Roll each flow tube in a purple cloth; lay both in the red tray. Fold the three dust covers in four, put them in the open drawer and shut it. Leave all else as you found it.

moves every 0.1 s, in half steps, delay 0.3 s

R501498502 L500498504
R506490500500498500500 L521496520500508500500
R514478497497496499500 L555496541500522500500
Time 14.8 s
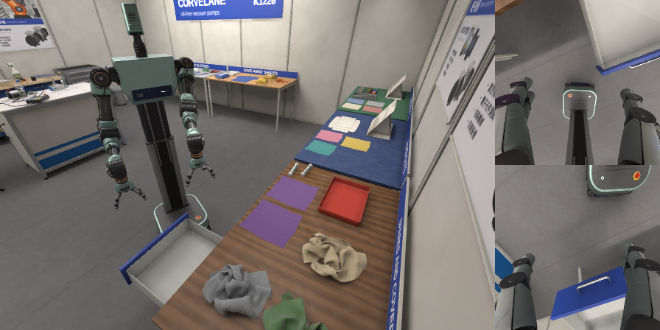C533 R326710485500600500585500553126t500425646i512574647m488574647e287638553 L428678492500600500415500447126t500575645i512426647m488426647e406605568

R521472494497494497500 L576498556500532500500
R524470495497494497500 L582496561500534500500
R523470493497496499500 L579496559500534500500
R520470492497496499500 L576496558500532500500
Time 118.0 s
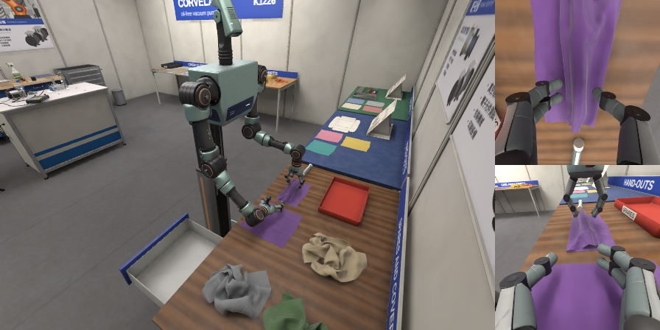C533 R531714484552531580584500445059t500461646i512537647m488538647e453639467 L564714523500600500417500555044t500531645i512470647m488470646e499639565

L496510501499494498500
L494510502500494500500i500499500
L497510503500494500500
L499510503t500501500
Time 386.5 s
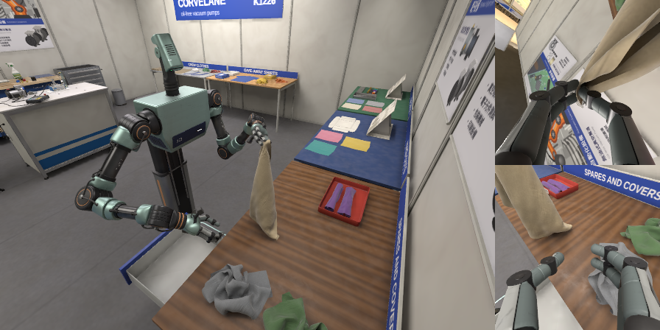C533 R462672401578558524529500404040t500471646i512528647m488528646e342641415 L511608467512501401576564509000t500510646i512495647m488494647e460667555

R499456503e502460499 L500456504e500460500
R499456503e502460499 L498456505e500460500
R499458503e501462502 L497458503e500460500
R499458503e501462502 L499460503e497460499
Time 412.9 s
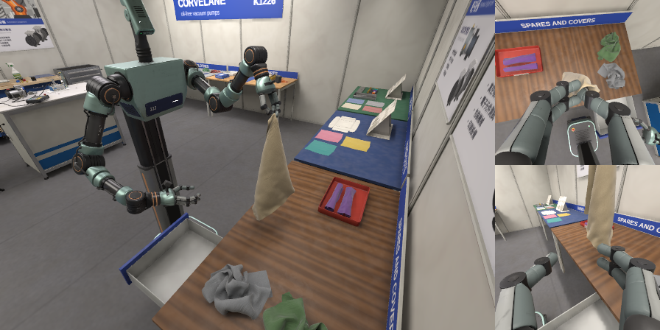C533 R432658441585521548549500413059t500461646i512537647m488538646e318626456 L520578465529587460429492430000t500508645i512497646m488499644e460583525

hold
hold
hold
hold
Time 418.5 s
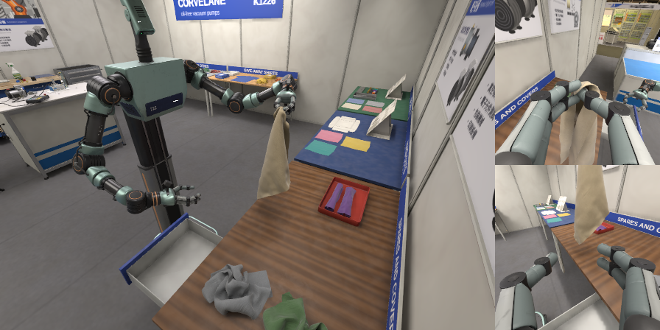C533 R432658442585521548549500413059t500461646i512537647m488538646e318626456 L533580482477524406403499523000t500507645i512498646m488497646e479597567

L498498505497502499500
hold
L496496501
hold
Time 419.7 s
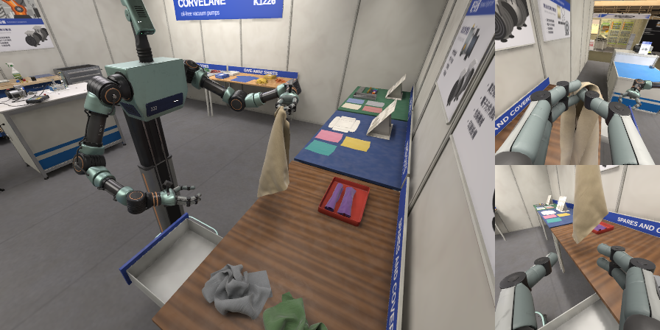C533 R433658441585521548549500413059t500461646i512537647m488538646e319626456 L534580484470517406405500531000t500507645i512498646m488497646e481594567

L481498507 B509501500
L482498509 B509502500
L482498509 B509502500
L478498511 B510502500
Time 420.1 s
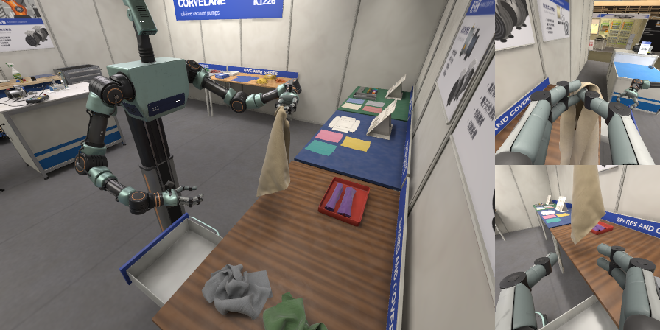C533 R436658440585521548549500413059t500461646i512537647m488538646e321626455 L534580484469517406405500531000t500507645i512498646m488497646e483596567

L475498512 B512502500
L475496512 B513502500
L477498511 B513502500
L475498512 B513503500
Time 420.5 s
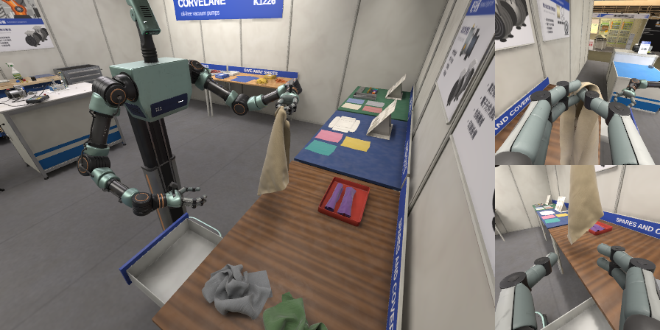C533 R441658438585521548549500413059t500461646i512537647m488538646e326626453 L534580484469517406405500531000t500507645i512498646m488497646e485601569

L471498513 B513503500
L467498515 B515503500
L468498517 B515502500
L471498513 B515502500
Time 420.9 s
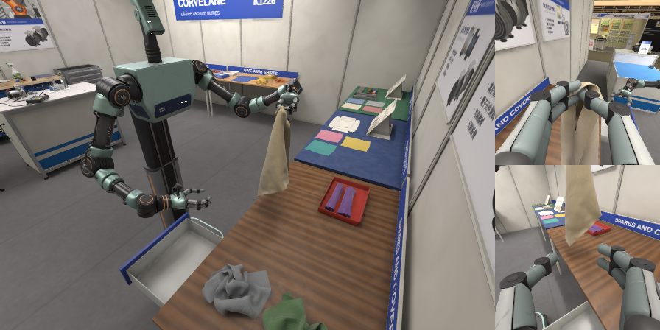C533 R446658436585521548549500413059t500461646i512537647m488538646e330626451 L535580484469517406405500531000t500507645i512498646m488497646e488604570

L470498512 B516503500
L468498512 B516503500
L467498515 B517503500
L468498517 B517503500
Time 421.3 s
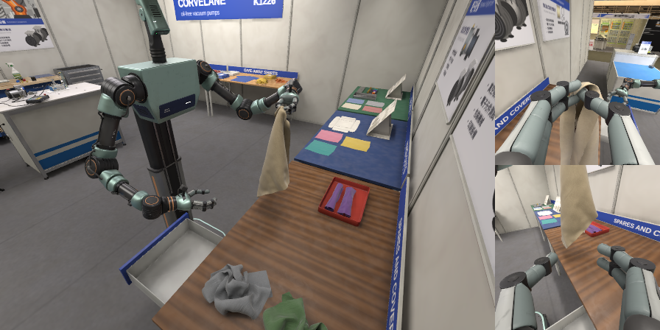C533 R452658433585521548549500413059t500461646i512537647m488538646e336626449 L534580484469517406405500531000t500507645i512498646m488497646e491608572

L465498516 B517503500
L467498515 B516503500
L465498516 B517503500
L465498516 B517503499
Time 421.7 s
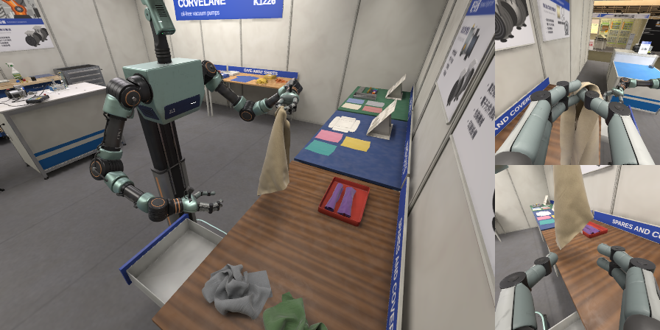C533 R459658431585521548549500413059t500461646i512537647m488538646e343626446 L535580484469517406405500531000t500507645i512498646m488497646e495612574

L467498515 B516503500
L469498514 B516503500
L469498514 B516503500
L467496515 B516503500
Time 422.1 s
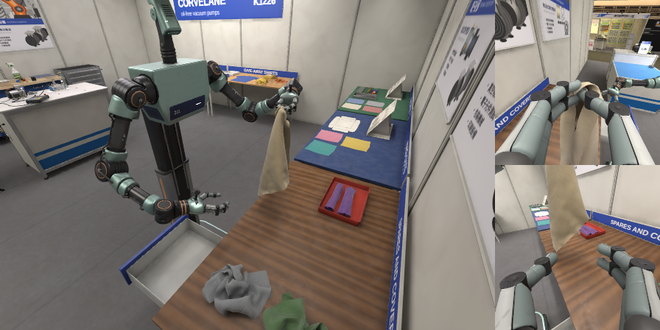C533 R465658427585521548549500413059t500461646i512537647m488538646e350626443 L534580484469517406405500531000t500507645i512498646m488497646e499614577

L469498514 B515503500
L469498514 B515503500
L469498514 B515503500
L473498513 B514502500
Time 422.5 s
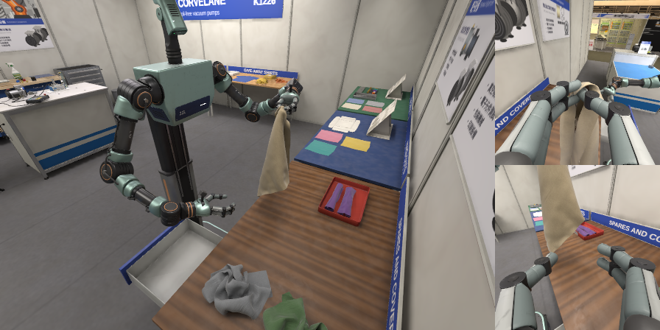C533 R472658425585521548549500413059t500461646i512537647m488538646e357626440 L535580484469517406405500531000t500507645i512498646m488497646e503616581

L475498512 B513502500
L474498510 B512502500
L474498510 B512502500
L475498512 B512502500
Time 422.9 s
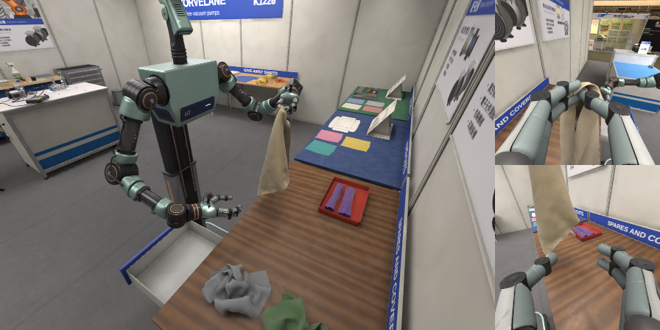C533 R478658422585521548549500413059t500461646i512537647m488538646e363627438 L535580484469517406405500531000t500507645i512498646m488497646e507616585

L478498511 B511502500
L482498509 B509502500
L482498509 B508502500
L481498507 B508501500
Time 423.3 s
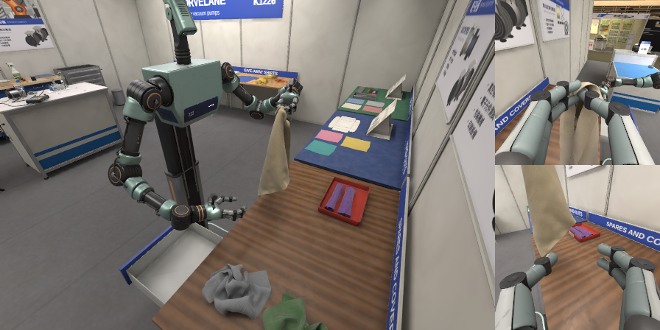C533 R483658420585521548549500413059t500461646i512537647m488538646e369627435 L535580484469517406405500531000t500507645i512498646m488497646e511615589

L483498507 B507501500
L485498506 B506501500
L489498504 B505501500
L491498505 B504501500
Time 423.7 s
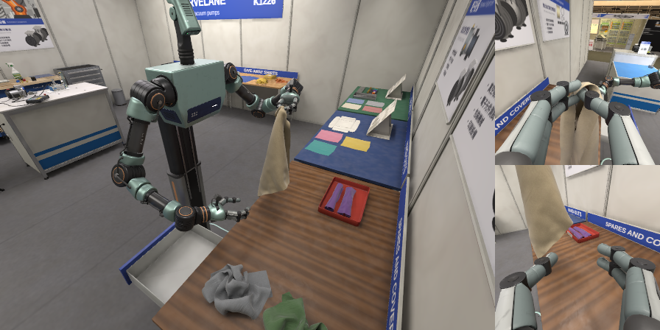C533 R486658419585521548549500413059t500461646i512537647m488538646e372627434 L535580484469517406405500531000t500507645i512498646m488497646e512614591

L491498505 B503501500
hold
B501500500
hold
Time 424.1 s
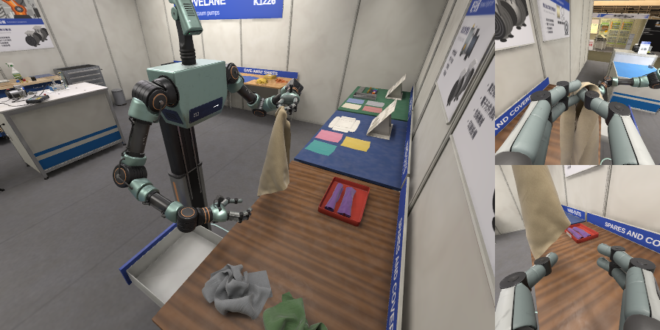C533 R488658418585521548549500413059t500461646i512537647m488538646e374627433 L535580484469517406405500531000t500507645i512498646m488497646e514613593

L496498501
hold
hold
hold
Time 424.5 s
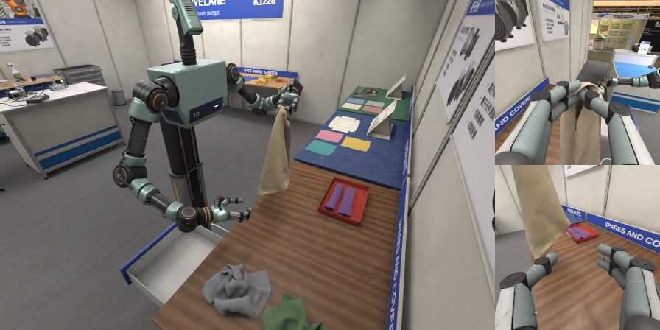C533 R489658418585521548549500413059t500461646i512537647m488538646e374627433 L535580484469517406405500532000t500507645i512498646m488497646e514612594

hold
hold
L511516511
L525536520502500499500
L530542523
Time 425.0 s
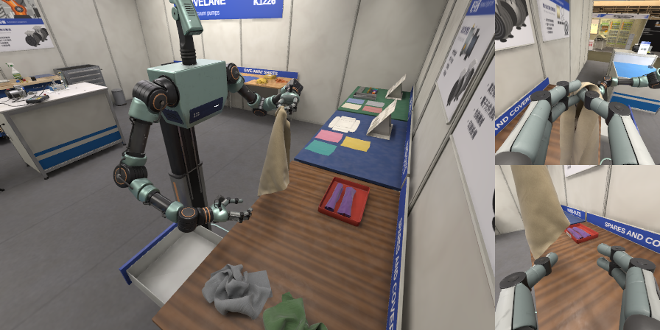C533 R489658418585521548549500413059t500461646i512537647m488538646e374627433 L535580484469517406405500532000t500507645i512498646m488497646e514612594

L532542522502500499500
L532542522
L530542521502500499500
L530544521
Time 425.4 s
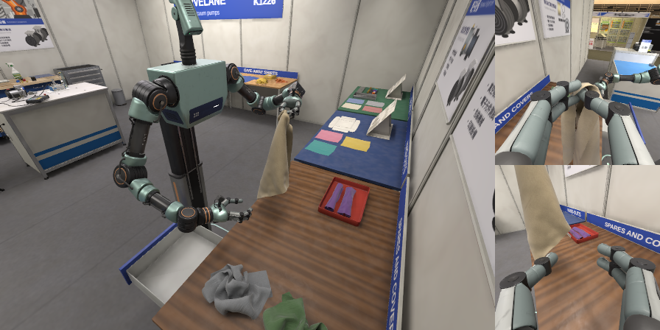C533 R489658418585521548549500413059t500461646i512537647m488538646e374627433 L540586487469518407405500531000t500507645i512498646m488497646e513611598

L530542521502500499500
L530542523504500499500
L528542523
L525546527504500499500
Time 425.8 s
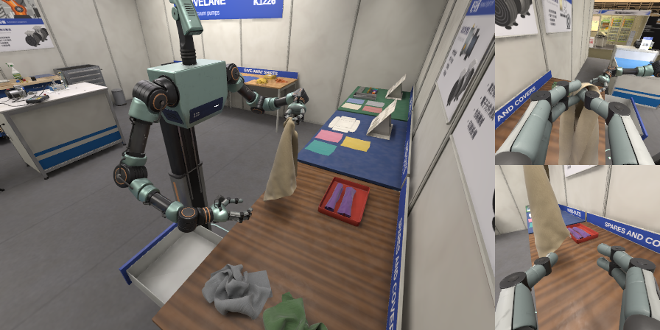C533 R489658418585521548549500413059t500461646i512537647m488538646e374627433 L547596492469519407405500532000t500507645i512498646m488497646e512611599

L520550529506500498500
L516552530507500497500
L517552532507498497500
L517552532507500497500
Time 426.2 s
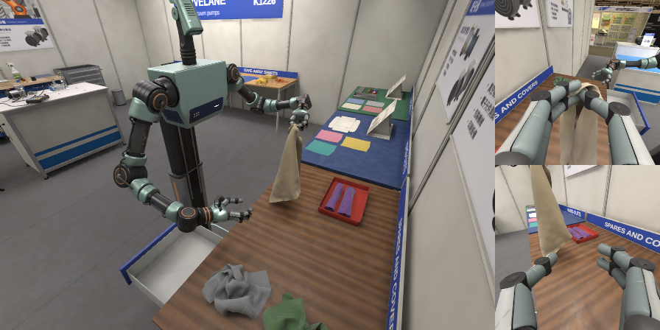C533 R489658418585521548549500413059t500461646i512537647m488538646e374627433 L554607497469521407405500532000t500507645i512498646m488497646e511611599

L517552532507500497500
L518550529507500497500
L518552529507500497500
L516550530507500497500
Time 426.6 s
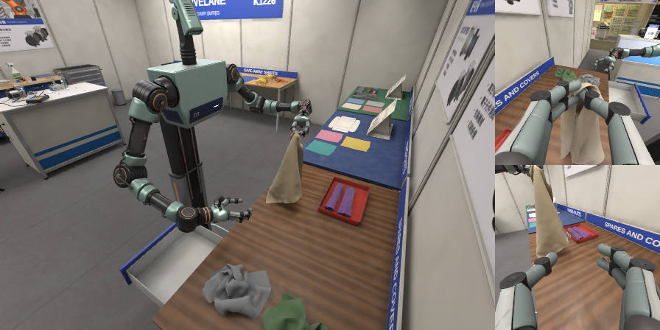C533 R489658418585521548549500413059t500461646i512537647m488538646e374627433 L558619503470527409405500531000t500507645i512498646m488497646e510611601

L515546528507500497500
L509528518
hold
L496498501502500499500
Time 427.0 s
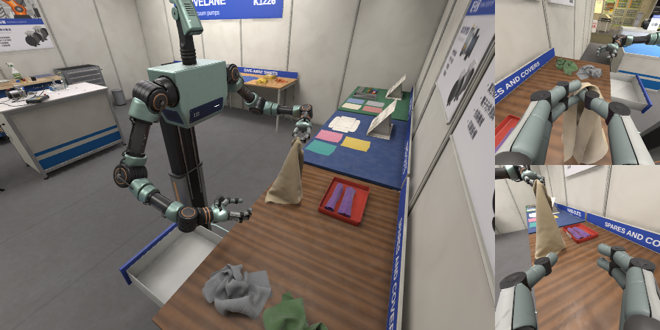C533 R489658418585521548549500413059t500461646i512537647m488538646e374627433 L563631510470532410405500531000t500507645i512498646m488497646e509612600

hold
hold
hold
hold
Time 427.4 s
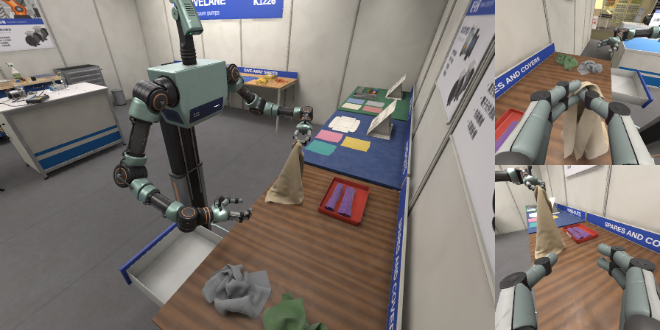C533 R489658418585521548549500413059t500461646i512537647m488538646e374627433 L564635512471534411405500531000t500507645i512498646m488497646e509612599

hold
hold
hold
hold
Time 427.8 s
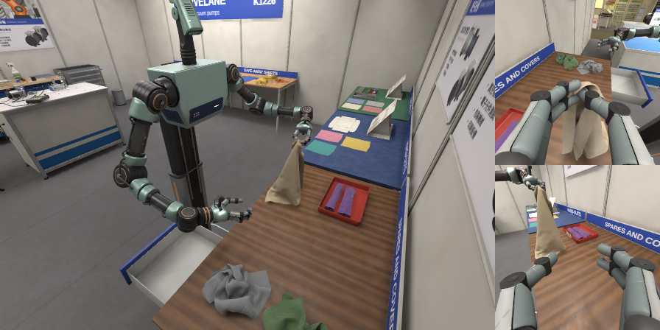C533 R489658418585521548549500413059t500461646i512537647m488538646e374627433 L564635512471535411405500531000t500507645i512498646m488497646e509612599

hold
hold
hold
hold
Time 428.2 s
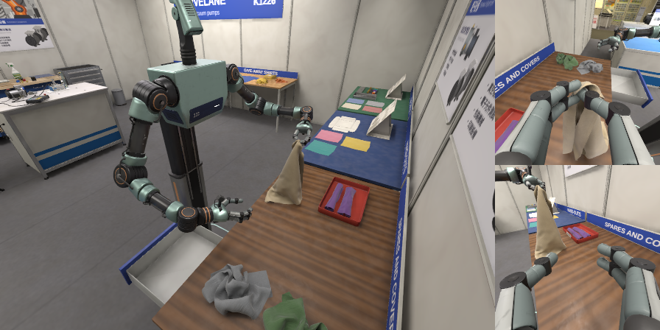C533 R489658418585521548549500413059t500461646i512537647m488538646e374627433 L564635512471535411405500531000t500507645i512498646m488497646e509612599

hold
hold
hold
hold
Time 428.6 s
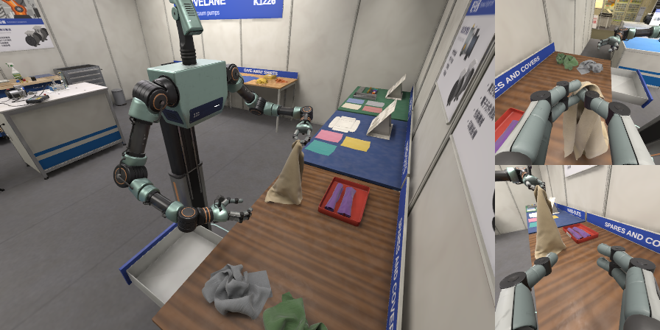C533 R489658418585521548549500413059t500461646i512537647m488538646e374627433 L564635512471535411405500531000t500507645i512498646m488497646e509612599

hold
hold
hold
hold
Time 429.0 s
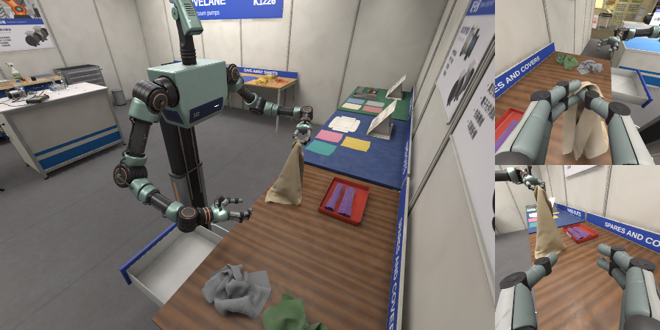C533 R489658418585521548549500413059t500461646i512537647m488538646e374627433 L564635512471535411405500531000t500507645i512498646m488497646e509612599

L493514492502500499500
L487532484504500499500
L486540480506500498500
L484540481506500498500
L485538482506500498500
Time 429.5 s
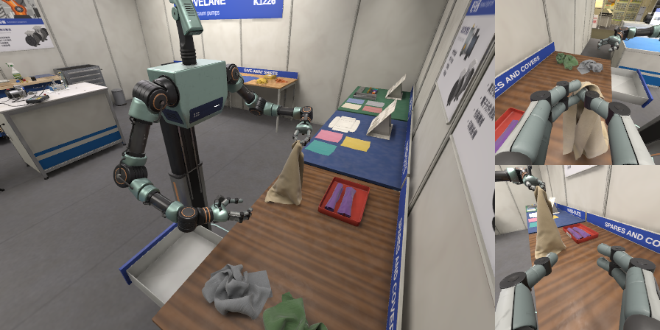C533 R489658418585521548549500413059t500461646i512537647m488538646e374627433 L564636512471535411405500531000t500507645i512498646m488497646e509613599

L485538482507500497500
L481542473507500497500
L476546466507500497500
L473548463507500497500
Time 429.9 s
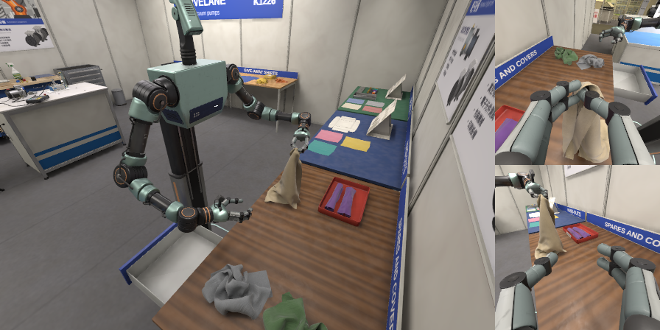C533 R489658418585521548549500413059t500461646i512537647m488538646e374627433 L561645507471539413405500531000t500507645i512498646m488497646e506618594

L473546463507500497500
L473546463507500497500
L473546463506500498500
L473546463506500498500
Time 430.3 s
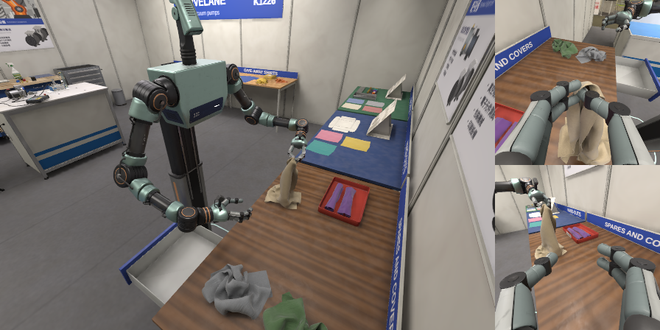C533 R489658418585521548549500413059t500461646i512537647m488538646e374627433 L556656500472544415405500531000t500507645i512498646m488497646e502624586

L475546463507500497500
L475546465507500497500
L476542466507500497500
L484526481
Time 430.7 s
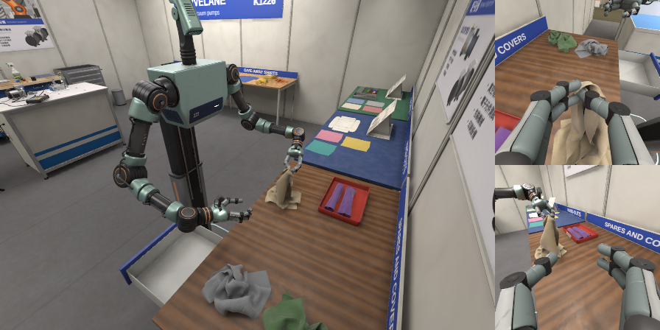C533 R489658418585521548549500413059t500461646i512537647m488538646e374627433 L550667492472548417405500532000t500507645i512498646m488497646e497629578

L493506494
hold
hold
hold
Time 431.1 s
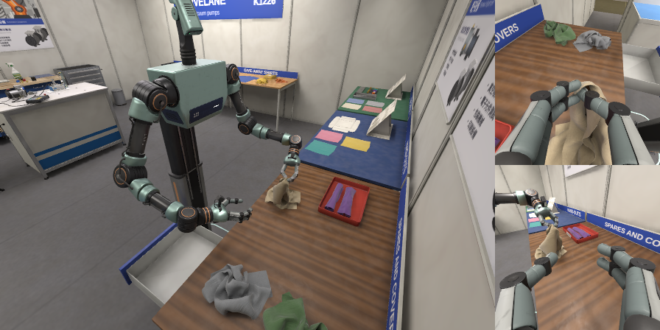C533 R489658418585521548549500413059t500461646i512537647m488538646e374627433 L546676485473553419405500532000t500507645i512497646m488497645e493632570

hold
hold
hold
hold
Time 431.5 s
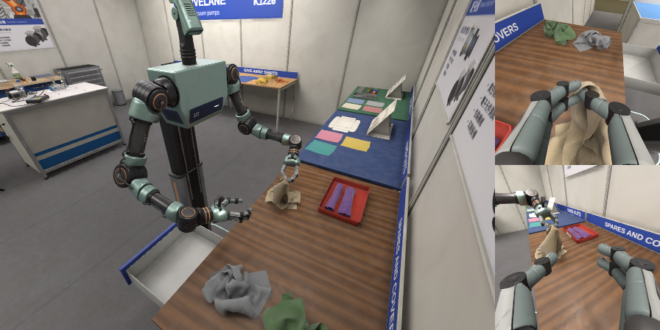C533 R489658418585521548549500413059t500461646i512537647m488538646e374627433 L546676485473553419405500531000t500507645i512497646m488497645e493632570

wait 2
L488516485502500499500
L478536470504500499500
L473542463504500499500
L472540462504500499500
L473540463504500499500
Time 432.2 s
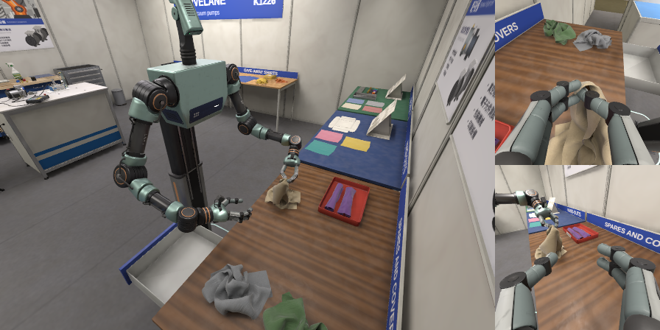C533 R489658418585521548549500413059t500461646i512537647m488538646e374627433 L545677484473553420405500531000t500507645i512497646m488497645e492632568

L475540465504500499500
L475542465504500499500
L475540465504500499500
L473540463504500499500
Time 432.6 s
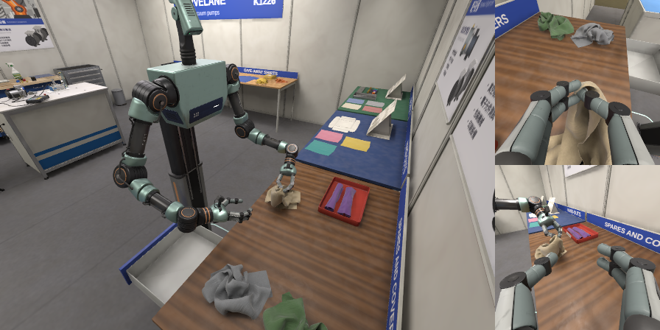C533 R489658418585521548549500413059t500461646i512537647m488538646e374627433 L540687475474556421405500531000t500507645i512497646m488497645e488634560

L473540463
L473542463504500499500
L473542463504500499500
L471542460504500499500
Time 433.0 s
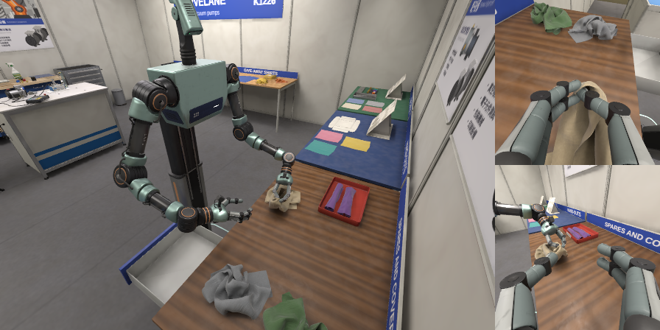C533 R489658418585521548549500413059t500461646i512537647m488538646e374627433 L534696467474558423405500532000t500507645i512497646m488497645e486634551

L472544462504500499500
L474542461503500497500
L473540463
L484522481502498499500
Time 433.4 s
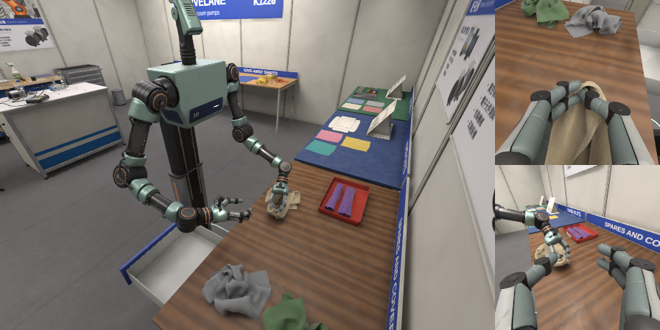C533 R489658418585521548549500413059t500461646i512537647m488538646e374627433 L528706458474560424405499532000t500507645i512497646m488498645e486633543

L494506496
hold
hold
hold
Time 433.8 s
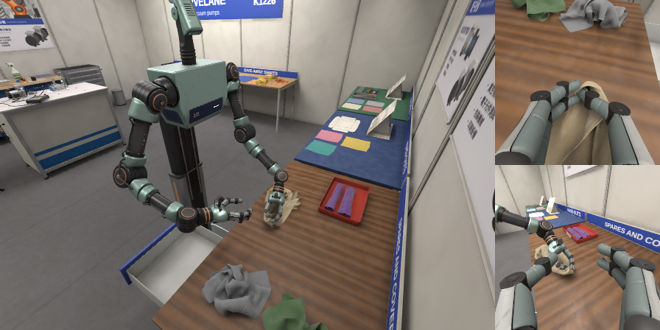C533 R489658418585521548549500413059t500461646i512537647m488538646e374627433 L523714450475561425405500531000t500507645i512497646m488498645e489630535

hold
Lt500478487i500517490m500515491
Lt500490494i500505496m500504497
Lt500506499i500490499m500490500
Lt500513501i500484500m500484501
Lt500515502i500484501m500484502
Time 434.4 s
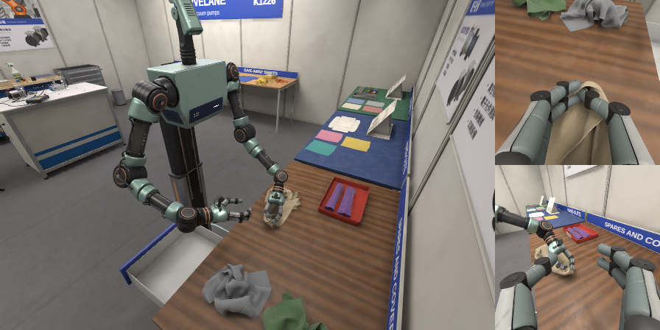C533 R489658418585521548549500413059t500461646i512537647m488538646e374627433 L523714450476562425405500531000t500507645i512497646m488497645e489630535

Lt500510501i500489501m500489501
Lt500503501i500496501m500496501
hold
Lt500499500i500501500m500501500
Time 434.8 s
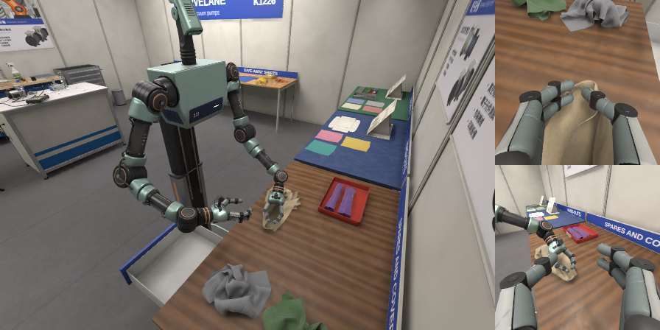C533 R489658418585521548549500413059t500461646i512537647m488538646e374627433 L523714450476562425405500531016t500517645i512484646m488484646e489630535

hold
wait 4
L500498500
hold
hold
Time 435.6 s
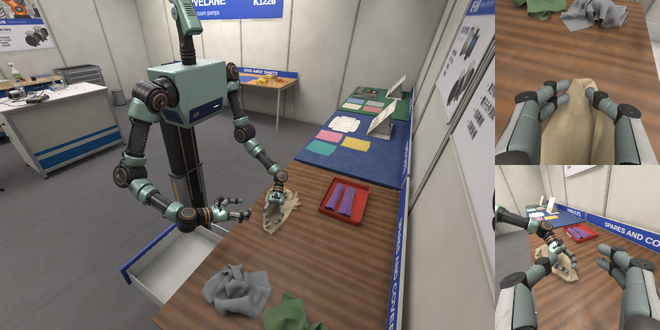C533 R489658418585521548549500413059t500461646i512537647m488538646e374627433 L523714450476562425405500531022t500520645i512481647m488481647e489630535

hold
L498488501
L498478501
L498474501
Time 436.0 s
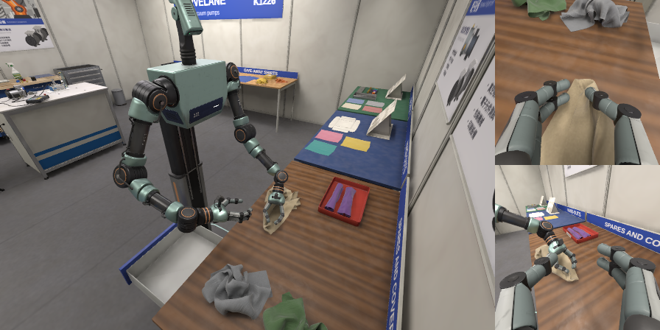C533 R489658418585521548549500413059t500461646i512537647m488538646e374627433 L523714450476562425405500531022t500520645i512481647m488481647e489630535

L498474501
L498476501
L498474501
L502466506502500499500
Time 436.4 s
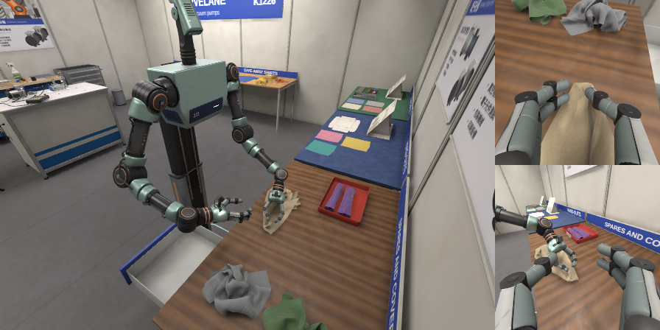C533 R489658418585521548549500413059t500461646i512537647m488538646e374627433 L523710450476562425405500531022t500520645i512481647m488481647e486631536

L504456511504500499500
L506454515504500499500
L506456515504500499500
L505472509
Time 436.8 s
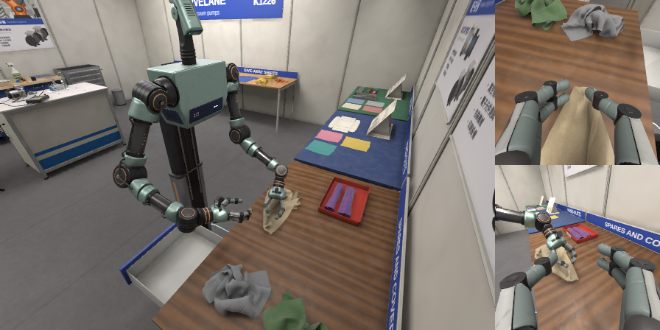C533 R489658418585521548549500413059t500461646i512537647m488538646e374627433 L524704450476563426405500531022t500520645i512481647m488481647e482632538

L501490504
hold
hold
R500504500489490500500t500504500i500496500m500496500 L504494511502512495500t500505500i500496500m500496500
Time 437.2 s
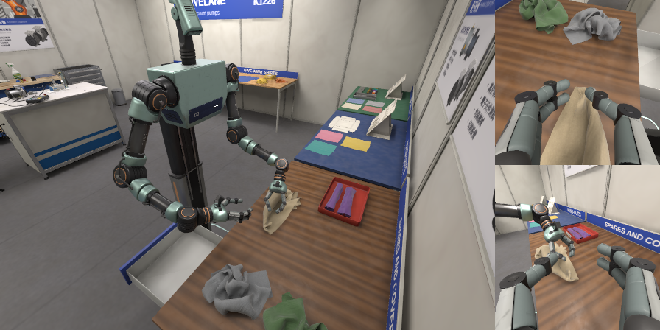C533 R489658418585521548549500413059t500461646i512537647m488538646e374627433 L525697452477565427405500531022t500520645i512481647m488481647e478634540

R500510500479478502500t500505500i500495500m500495500 L507490523504522488500t500509500i500491500m500491500
R502512499475474501500t500505500i500495500 L510490526505524485500
R501512497475474501500t500505500i500495500m500495500 L510492526506526487500
R499512498475474501500t500505500i500495500m500495500 L510490526506526487500m500498500
